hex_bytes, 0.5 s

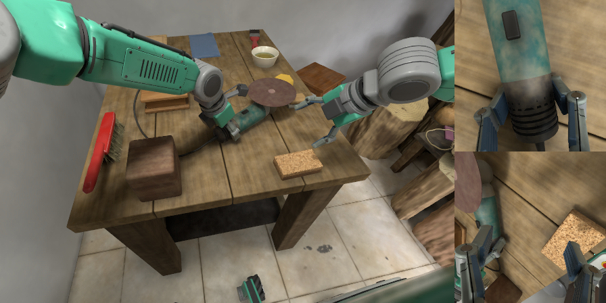R 198 360 384, -36 86 36, 37 49 -79, 87. L 4 448 455, 28 93 24, 66 0 -75, 49. Camera 468, 0 77 64, 100 0 0

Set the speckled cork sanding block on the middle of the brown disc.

6AF9E286D4259A99EB1577FF7FF800800800800A8F
